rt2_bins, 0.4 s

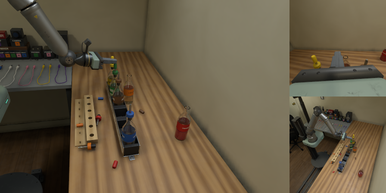R 661 125 244, 97 19 -17, 19 -98 0, 0. Base. Camera 516 -839 655, 27 80 -53, 96 -27 9

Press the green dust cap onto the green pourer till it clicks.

0 128 128 115 128 128 128 255 128 128 128
